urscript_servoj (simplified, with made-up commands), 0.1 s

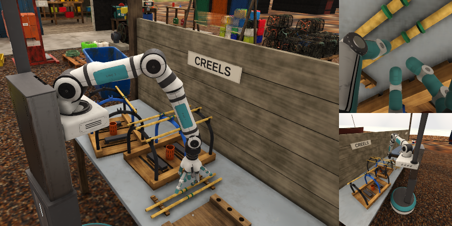R joints 41 67 91 1 23 -125, 461 -346 70, 0 1 -100, 11 99 1, 29, tips 0 -23 146, 112 -36 129, 14 18 147, -13 18 147, -113 -37 129. Torso joints 871. Base. Camera -328 -1001 967, 62 64 -45, 73 -68 3
servoj([0.7155, 1.1651, 1.5862, 0.0123, 0.3950, -2.1848])
rq_move(208)
set_thumb([0.000, -0.023, 0.146])
set_index([0.112, -0.036, 0.129])
set_middle([0.014, 0.018, 0.147])
set_ring([-0.013, 0.018, 0.147])
set_little([-0.113, -0.037, 0.129])
set_torso([0.871])
set_base([0.000, 0.000, 0.0000])

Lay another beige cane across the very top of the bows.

servoj([0.7143, 1.1941, 1.5701, 0.0105, 0.3771, -2.1822])
set_index([0.113, -0.036, 0.129])
set_middle([0.013, 0.018, 0.147])
set_ring([-0.014, 0.019, 0.147])
set_little([-0.113, -0.037, 0.130])
